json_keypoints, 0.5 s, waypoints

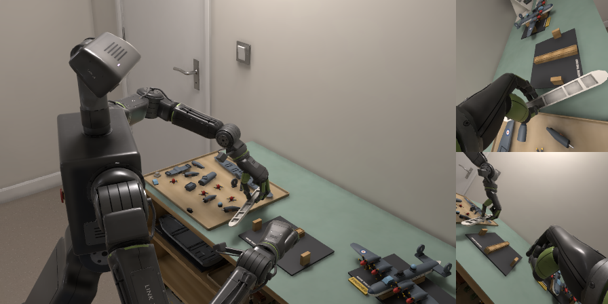R 440 -134 158, 45 47 -76, 55 53 65, 0, tips 21 44 80, 18 47 124, 6 44 74, -10 40 66, -22 38 59. L 502 223 77, -3 2 -100, -78 63 4, 14, tips 14 -31 123, 24 -60 124, 7 -61 124, -10 -42 56, -22 -42 51. Base. Camera -28 -1123 969, 28 85 -45, 95 -31 1
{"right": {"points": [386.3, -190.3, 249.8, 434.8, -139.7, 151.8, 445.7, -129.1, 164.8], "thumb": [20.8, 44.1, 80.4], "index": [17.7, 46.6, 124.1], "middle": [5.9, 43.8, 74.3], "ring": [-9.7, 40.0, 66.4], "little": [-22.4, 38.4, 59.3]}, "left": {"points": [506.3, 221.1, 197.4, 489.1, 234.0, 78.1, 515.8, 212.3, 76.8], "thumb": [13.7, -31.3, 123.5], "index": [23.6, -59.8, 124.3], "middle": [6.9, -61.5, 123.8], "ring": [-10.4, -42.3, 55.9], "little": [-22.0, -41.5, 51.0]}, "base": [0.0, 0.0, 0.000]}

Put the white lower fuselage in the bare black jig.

{"right": {"points": [385.2, -189.9, 249.7, 434.7, -139.9, 151.9, 445.6, -129.3, 164.9], "thumb": [20.7, 44.3, 80.5], "index": [17.5, 47.7, 125.0], "middle": [6.1, 43.9, 75.1], "ring": [-9.7, 40.0, 66.3], "little": [-22.4, 38.4, 59.2]}, "left": {"points": [564.6, 108.0, 197.3, 557.6, 124.2, 78.1, 565.7, 105.2, 76.8], "thumb": [18.3, -57.2, 113.3], "index": [21.3, -50.2, 121.1], "middle": [6.1, -51.5, 120.1], "ring": [-10.7, -42.2, 56.2], "little": [-21.2, -40.6, 51.8]}, "base": [-0.2, 0.4, 0.000]}
